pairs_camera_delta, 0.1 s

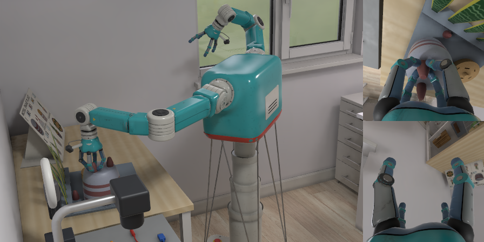R 105 -384 2372, -54 64 55, -82 -25 -52, 126, tips 0 -73 123, 72 0 123, 0 72 123, -72 0 123. L -331 176 1746, 4 94 35, -100 2 6, 19, tips 0 15 123, 15 0 122, 0 -18 122, -18 0 123. Base. Camera 920, -5 -93 -35

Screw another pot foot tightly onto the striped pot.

R: position x=+0 y=+0 z=+0 thumb thumb_x=+0 thumb_y=+0 thumb_z=+0 index index_x=+0 index_y=+0 index_z=+0 middle middle_x=+0 middle_y=+0 middle_z=+0 ring ring_x=+0 ring_y=+0 ring_z=+0 | L: position x=+0 y=+0 z=+0 rotation rx=+0.1 ry=-0.1 rz=+0.0 grip=+2 thumb thumb_x=+0 thumb_y=+2 thumb_z=+0 index index_x=+1 index_y=+0 index_z=+0 middle middle_x=+0 middle_y=-1 middle_z=+0 ring ring_x=-1 ring_y=+0 ring_z=+0 | base forward=+0 left=+0 turn_left=+0.0
